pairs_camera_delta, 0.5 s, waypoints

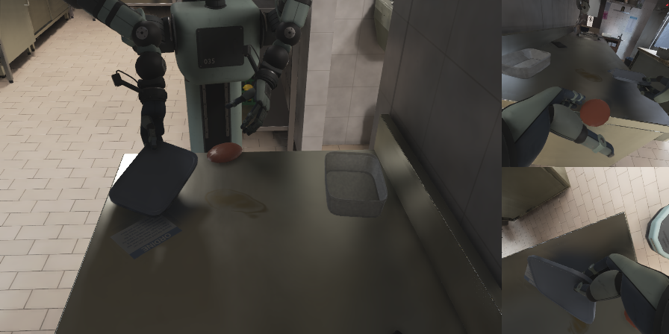R -218 -43 994, 30 70 -64, -24 71 66, 0, tips 13 34 104, 17 45 105, 3 44 105, -10 41 101. L -36 -130 1136, -79 61 7, -42 -62 66, 81, tips 13 10 103, 18 -90 104, 4 -90 105, -10 -91 102. Camera 1471, 0 -83 -55

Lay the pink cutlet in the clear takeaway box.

R: position x=+0 y=+0 z=+0 thumb thumb_x=-1 thumb_y=+25 thumb_z=-13 index index_x=-1 index_y=-18 index_z=-9 middle middle_x=+0 middle_y=-2 middle_z=-1 ring ring_x=+1 ring_y=-4 ring_z=-2 | L: position x=+1 y=+7 z=+10 rotation rx=+10.9 ry=-22.8 rz=+8.2 grip=-27 thumb thumb_x=-1 thumb_y=-19 thumb_z=+1 index index_x=+0 index_y=+17 index_z=+1 middle middle_x=+0 middle_y=+18 middle_z=+0 ring ring_x=+0 ring_y=+18 ring_z=+0
